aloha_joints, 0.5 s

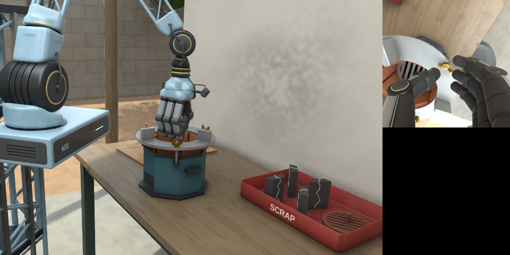R joints -87 18 -58 136 23 39 122, 405 235 246, -2 -4 -100, -35 -94 4, 22, tips 0 -24 176, 30 21 178, 0 22 178, -30 21 178. Torso joints 480. Base. Camera 679 -915 576, -19 95 -26, 98 21 5
[-1.518, 0.323, -1.011, 2.367, 0.404, 0.672, 2.128, 0.15, 0.000, -0.024, 0.176, 0.030, 0.021, 0.178, 0.000, 0.022, 0.178, -0.030, 0.021, 0.178, 0.480, 0.000, 0.000, 0.000]

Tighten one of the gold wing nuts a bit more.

[-1.535, 0.223, -0.898, 2.365, 0.222, 0.658, 1.657, 0.16, 0.000, -0.026, 0.176, 0.030, 0.024, 0.178, 0.000, 0.023, 0.178, -0.030, 0.024, 0.178, 0.480, 0.000, 0.000, 0.000]
